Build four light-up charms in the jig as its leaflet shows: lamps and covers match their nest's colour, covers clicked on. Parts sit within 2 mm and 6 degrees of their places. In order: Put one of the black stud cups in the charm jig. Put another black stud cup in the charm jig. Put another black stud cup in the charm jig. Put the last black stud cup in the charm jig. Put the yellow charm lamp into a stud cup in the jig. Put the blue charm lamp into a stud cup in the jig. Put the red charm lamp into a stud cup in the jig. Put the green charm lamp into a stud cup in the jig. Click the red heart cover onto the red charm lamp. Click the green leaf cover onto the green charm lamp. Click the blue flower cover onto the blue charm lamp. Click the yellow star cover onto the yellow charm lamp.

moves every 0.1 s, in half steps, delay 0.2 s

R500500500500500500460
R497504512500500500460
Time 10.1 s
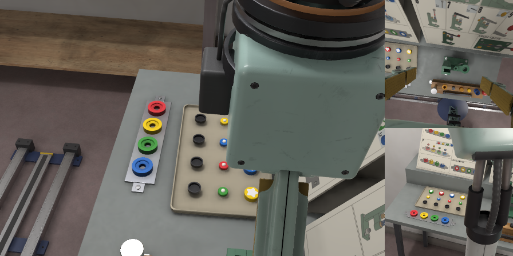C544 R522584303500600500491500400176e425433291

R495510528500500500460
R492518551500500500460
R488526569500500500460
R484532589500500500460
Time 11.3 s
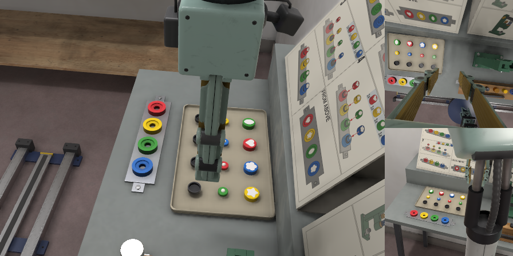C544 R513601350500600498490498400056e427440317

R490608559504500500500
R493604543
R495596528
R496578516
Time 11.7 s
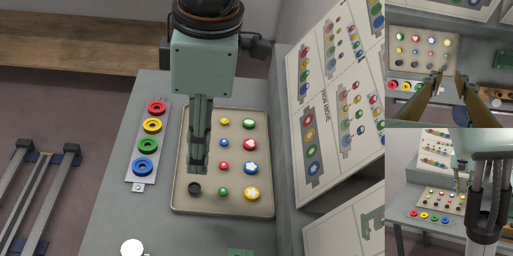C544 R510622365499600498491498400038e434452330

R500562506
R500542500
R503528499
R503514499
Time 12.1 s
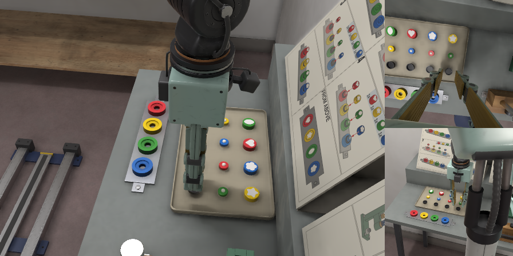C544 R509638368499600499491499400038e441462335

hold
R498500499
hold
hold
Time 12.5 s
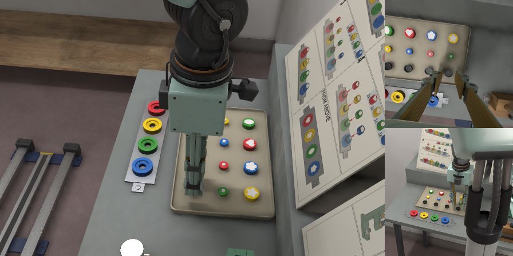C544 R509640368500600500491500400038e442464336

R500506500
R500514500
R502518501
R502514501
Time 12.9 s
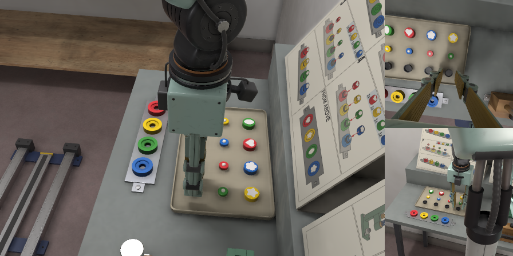C544 R509641368500600500491500400038e442464336

R500510500
R500508500
hold
hold
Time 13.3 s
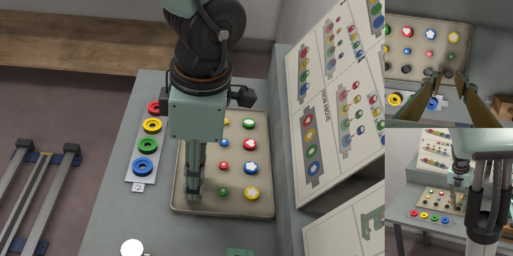C544 R509644368500600500491500400038e444466336

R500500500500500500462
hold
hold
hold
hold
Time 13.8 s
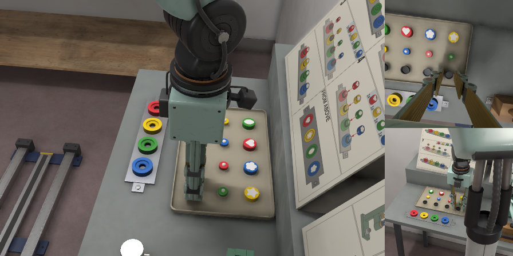C544 R509645368500600500491500400028e444467336

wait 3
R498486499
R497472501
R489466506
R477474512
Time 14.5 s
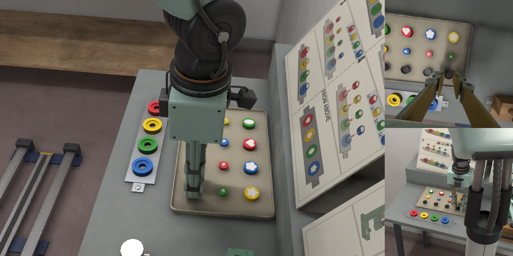C544 R509644368500600500491500400025e444466336

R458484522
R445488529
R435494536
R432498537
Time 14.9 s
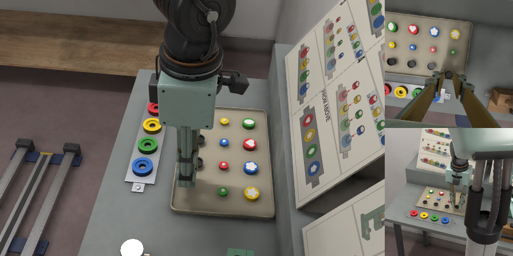C544 R504638370501600500491500400026e439461337

R435502536
R445502529
R458506522
R470508515500500504500
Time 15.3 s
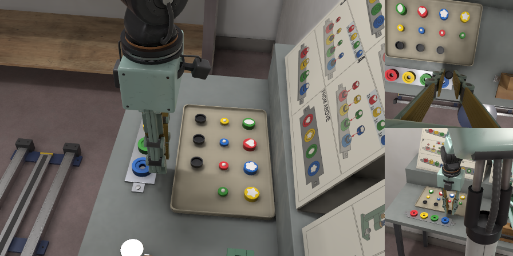C544 R490637377501600500491500400025e431456343

R483508510
R491508505
R497506501
hold
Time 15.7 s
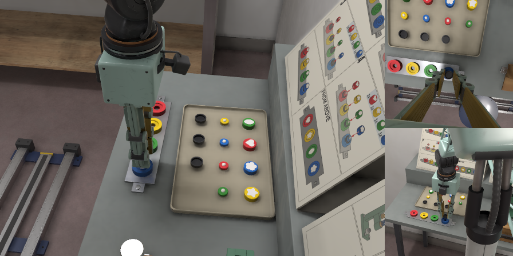C544 R483639381500600499491499400025e429455346

hold
hold
R500508500
R500516500
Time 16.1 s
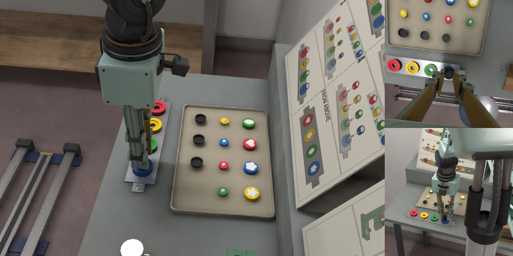C544 R483640381499600500491500400025e429456346

R500520500
R500514500501500498500
R500508500
R500506500500500500513
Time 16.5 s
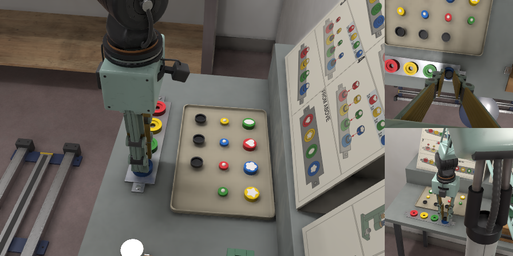C544 R483643381499600500491500400025e430458347

R500504500500500500500
hold
hold
hold
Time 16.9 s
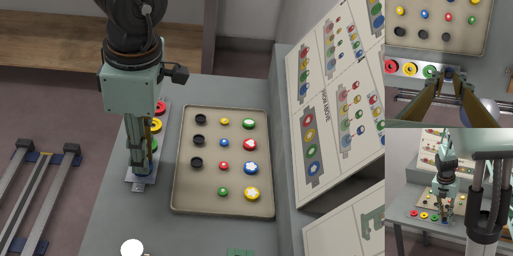C544 R483644381500600500491500400031e431459347

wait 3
R500488500
R502476501
R516472503
R535478504
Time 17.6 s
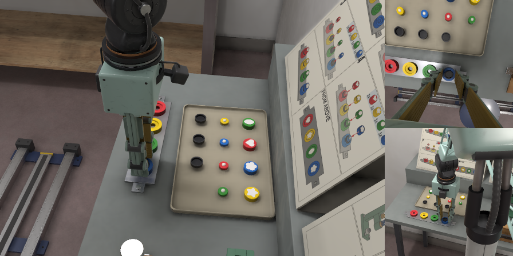C544 R483643381500600500491500400038e430458347

R563486505
R579490507
R585500510
R579508507
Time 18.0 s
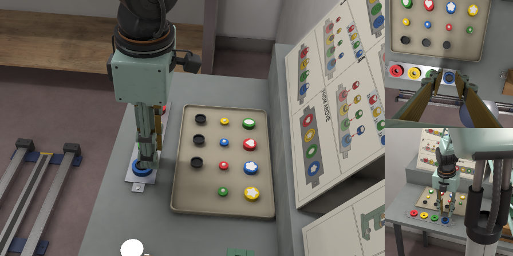C544 R490638382500600500491500400038e431458345

R565512506
R546516504
R526516505
R513518501
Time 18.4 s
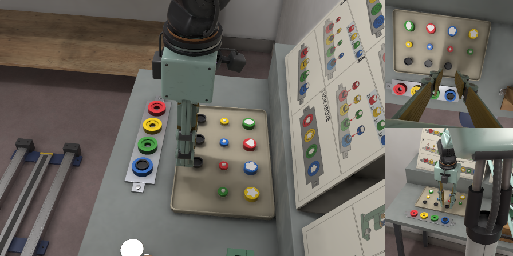C544 R506639384498600500491499400038e439466345

R506510500
hold
hold
hold
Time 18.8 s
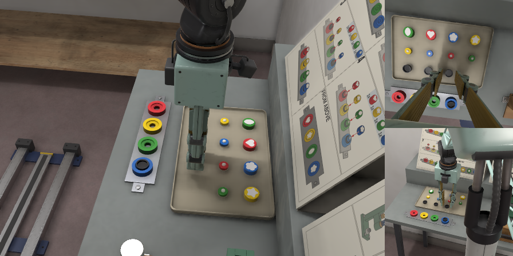C544 R510642384499600500491500400038e442470345

R500508500
R500514500
R500516500
R500510500
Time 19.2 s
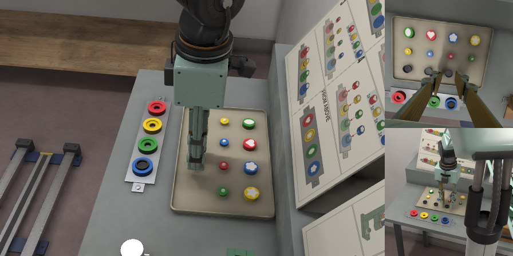C544 R510642384500600500491500400038e442470345

hold
hold
R500500500500500500462
R500500500
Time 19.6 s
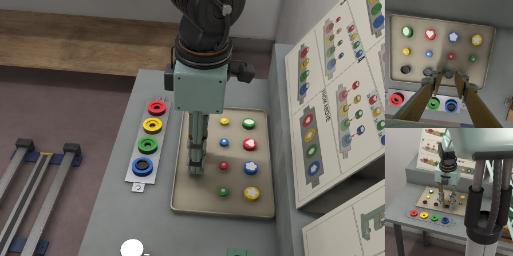C544 R510645384500600500491500400038e442471346

hold
hold
hold
hold
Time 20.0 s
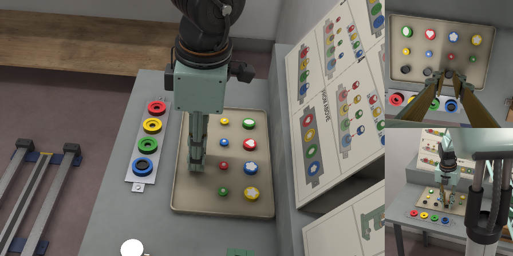C544 R510644384500600500491500400025e442471346

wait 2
R500486500
R497472501
R484466508
R467474516
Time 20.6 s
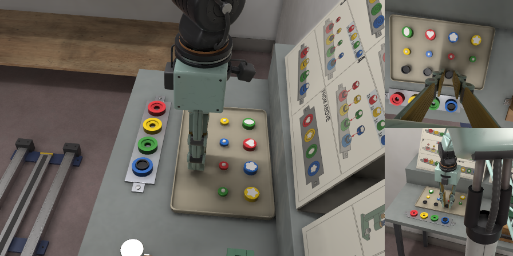C544 R510643384500600500491500400025e442471346

R443484528
R424488535
R419494538
R424502535
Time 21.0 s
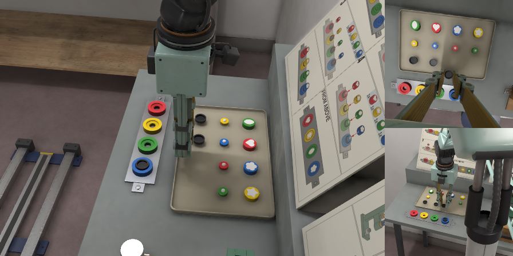C544 R501638388501600500491500400025e437465347

R443508528
R457508519
R476508511
R486508507
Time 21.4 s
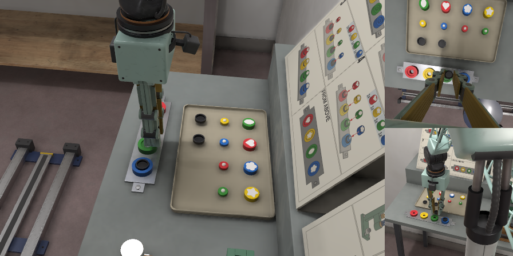C544 R487638395501600500491500400025e428460353

hold
hold
hold
R500500500
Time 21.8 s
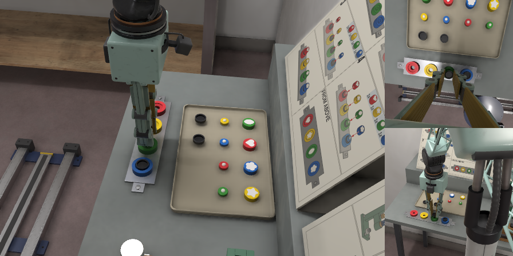C544 R484639396500600500491500400025e427460354

R500502500
R500508500
R499516502
R499518502
R500516500
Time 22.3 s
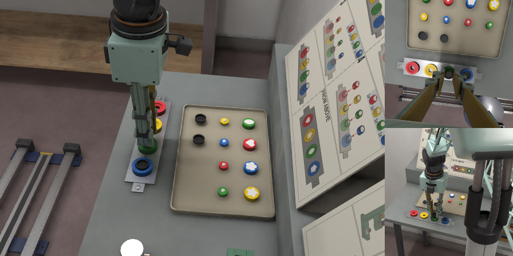C544 R484640396500600500491500400025e428460355

R500510500
R500506500500500500513
hold
hold
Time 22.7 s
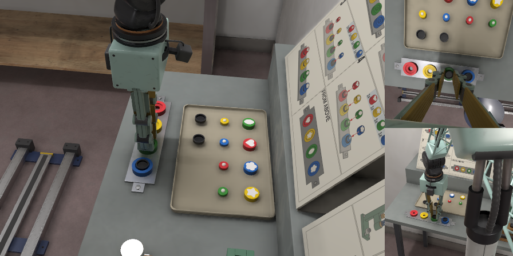C544 R484643396500600500491500400025e429463356

hold
hold
hold
hold
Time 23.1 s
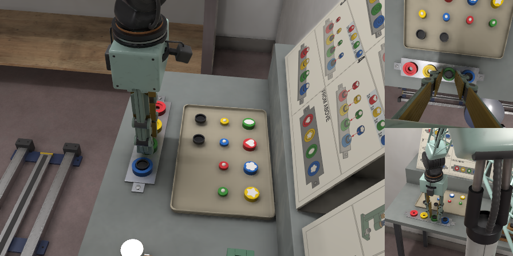C544 R484644396500600500491500400038e429463356

hold
R500488500
R503478499
R516472503
R536476507
R561484510
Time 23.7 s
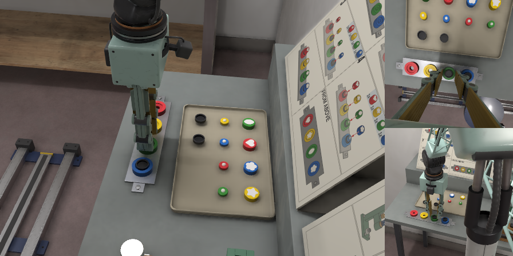C544 R485641396500600500491500400038e428461355

R578492511
R586502512
R580508512
R563512509
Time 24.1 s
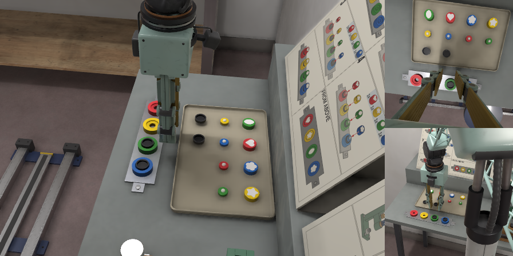C544 R498637399499600499491499400038e432464354

R547516507
R528518505
R516516503
R504510500
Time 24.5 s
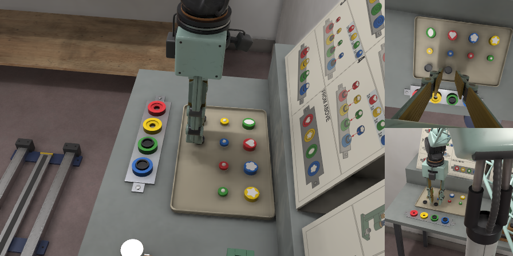C544 R510640401498600499491499400038e439474354

hold
hold
hold
R500508500
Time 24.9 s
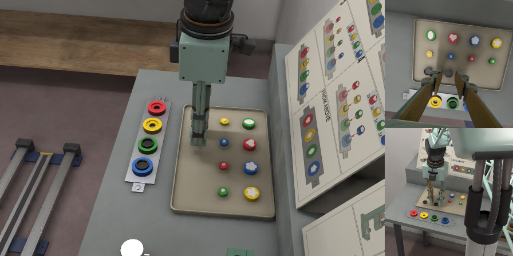C544 R512642401500600500491500400038e441475354

R500514500
R500516500
R500510500
hold
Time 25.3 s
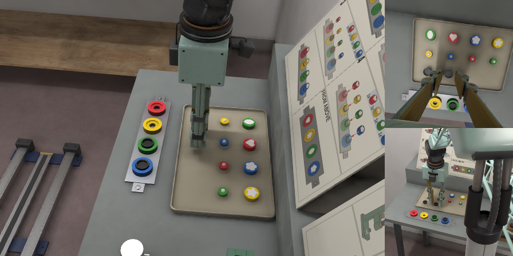C544 R511644401500600500491500400038e441476355

hold
R500500500500500500462
hold
hold
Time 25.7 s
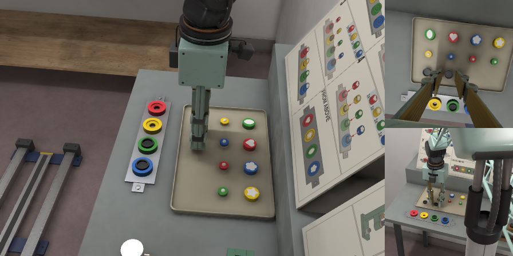C544 R511644401500600500491500400038e441477355

hold
hold
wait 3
R500486500
R497472501
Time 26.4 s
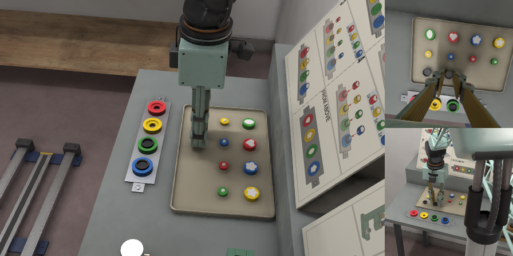C544 R511645401500600500491500400025e441477355

R484466506
R466474514
R443482526
R425488534
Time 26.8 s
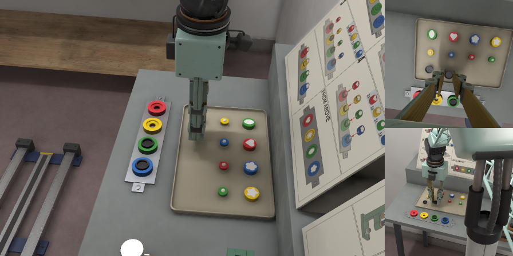C544 R509640401500600500491500400025e439474354

R421496534
R424500531
R442506525
R460508518
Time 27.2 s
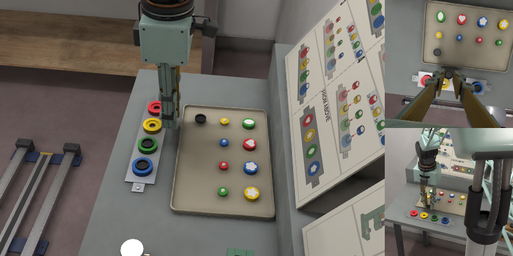C544 R494637408501600500491500400025e431467359

R476508510
R487508505
R495504502
hold
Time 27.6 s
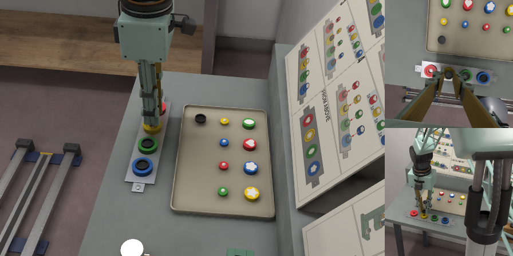C544 R486639411500600499491500400025e426465362

hold
hold
R500510500
R500518500
R499520502
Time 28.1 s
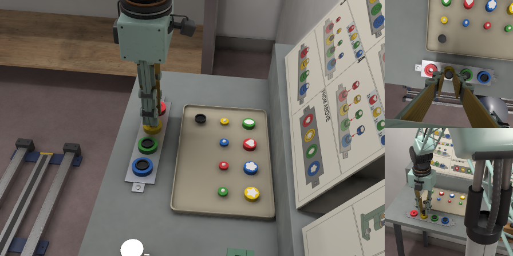C544 R486639411500600500491500400025e426465362

R499514502
R500510500
R501508498500500500513
hold
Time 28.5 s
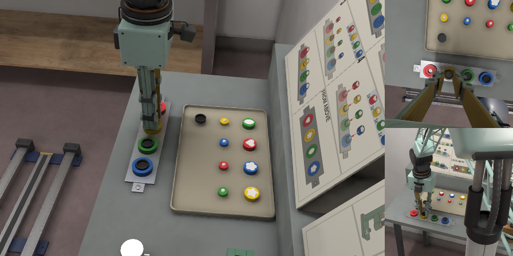C544 R486643411500600500491500400025e427467363

hold
hold
hold
hold
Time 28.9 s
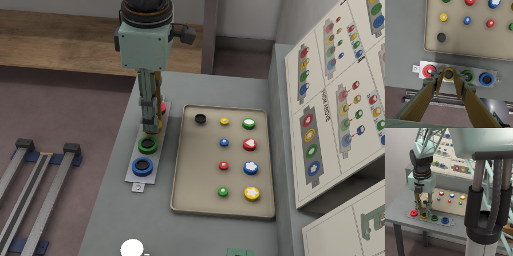C544 R486644411500600500491500400038e428468364

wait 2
R499488502
R502476501
R516472504
R536478507
R560486512500500500500
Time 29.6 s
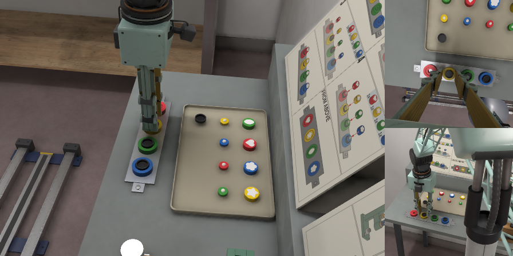C544 R486641411500600500491500400038e427466363

R580490516
R585502519
R580508516
R562514513
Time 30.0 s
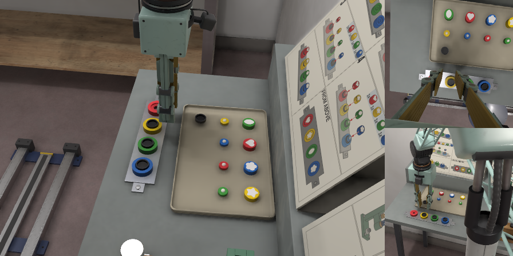C544 R497637414500600500491500400038e431470362

R546516509
R530518506
R516516503
hold
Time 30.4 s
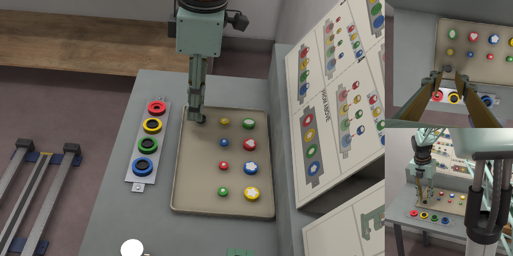C544 R510640417499600499491499400038e438480363

hold
hold
hold
R500510500
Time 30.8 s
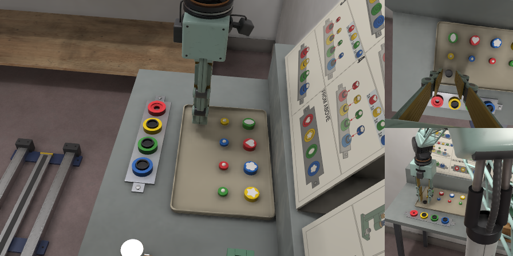C544 R513642417500600500491500400038e439482363

R500516500
R500516500
R500508500
R500504500
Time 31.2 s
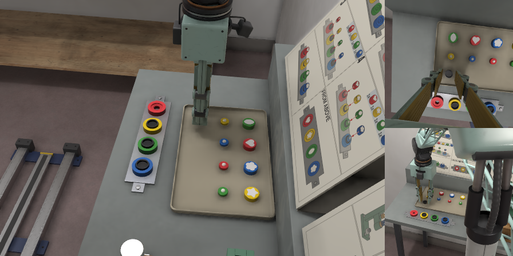C544 R513643417500600500491500400038e439483364

R500504500500500500462
hold
hold
hold
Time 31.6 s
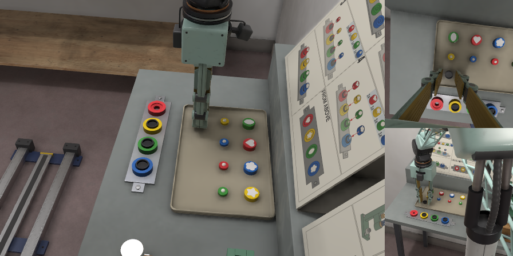C544 R513645417500600500491500400038e440484364

hold
hold
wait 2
R500486500
R497472501
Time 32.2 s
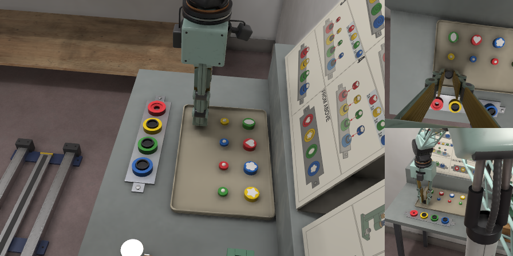C544 R513645417500600500491500400025e440484364

R484466506
R467474512
R444482520
R427488528
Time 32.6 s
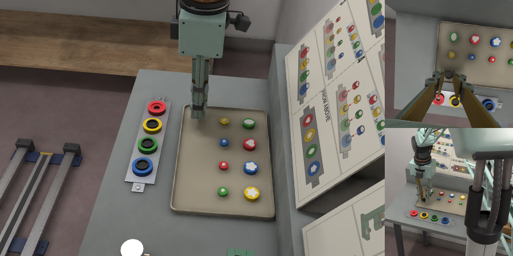C544 R510640418500600500491500400025e438480363

R422494530
R426502527
R441504521
R459508515
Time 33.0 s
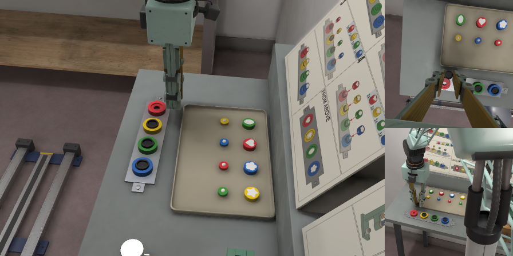C544 R496638423501600500491500400025e430473367

R476510510
R488508503
R496504500
hold
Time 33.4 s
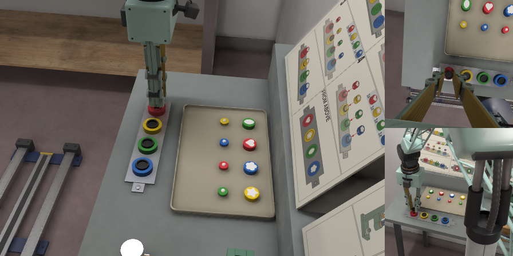C544 R488639426501600500491500400025e425471370

hold
R500508500
R499516502
R499520502
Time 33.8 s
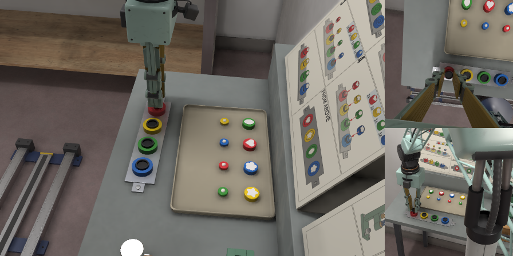C544 R487640426500600500491500400025e425471370

R500516500
R500510500
R500506500500500500513
hold
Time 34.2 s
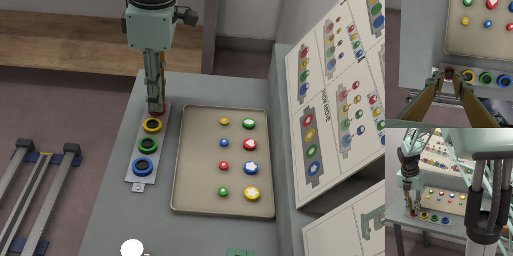C544 R487643426500600500491500400025e426474371

R500500500
hold
hold
hold
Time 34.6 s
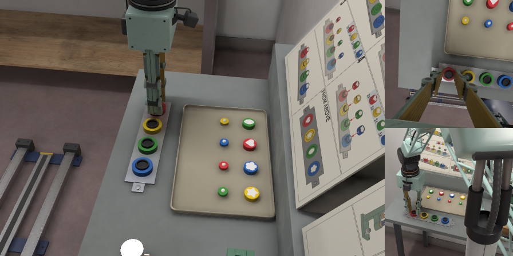C544 R487644426500600500491500400038e426474371

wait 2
R500488500500500500494
R503474499
R517466496
R536472491
